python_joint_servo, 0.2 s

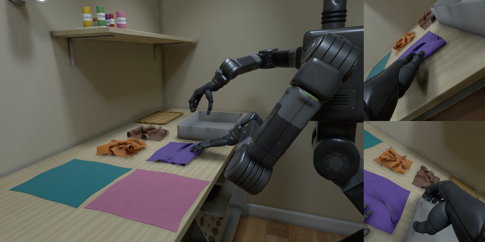R joints 92 53 -98 122 45 -65 84, 482 -160 952, 9 14 -99, 100 -2 9, 60, tips 15 9 125, 21 84 126, 4 84 125, -12 85 121, -28 87 110. L joints 32 15 -78 113 -16 -94 77, 368 -26 781, 21 0 -98, -98 1 -21, 30, tips 56 -104 74, 27 -143 97, 4 -154 102, -18 -145 97, -40 -123 85. Torso joints 295. Base. Camera 77 939 1191, 40 -89 -24, -91 -41 -2
right.servo_j([1.608, 0.924, -1.711, 2.128, 0.787, -1.139, 1.471])
right.gripper.move(0.060)
right.move_thumb(0.015, 0.009, 0.125)
right.move_index(0.021, 0.084, 0.126)
right.move_middle(0.004, 0.084, 0.125)
right.move_ring(-0.012, 0.085, 0.121)
right.move_little(-0.028, 0.087, 0.110)
left.servo_j([0.565, 0.259, -1.368, 1.975, -0.277, -1.645, 1.341])
left.gripper.move(0.030)
left.move_thumb(0.056, -0.104, 0.074)
left.move_index(0.027, -0.143, 0.097)
left.move_middle(0.004, -0.154, 0.102)
left.move_ring(-0.018, -0.145, 0.097)
left.move_little(-0.040, -0.123, 0.085)
torso.move(0.295)
base.move(0.000, 0.000, 0.000)

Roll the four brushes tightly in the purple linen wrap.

right.gripper.move(0.059)
left.servo_j([0.557, 0.259, -1.373, 1.987, -0.287, -1.657, 1.342])
left.move_thumb(0.055, -0.104, 0.074)
left.move_middle(0.004, -0.153, 0.102)
left.move_little(-0.040, -0.124, 0.084)
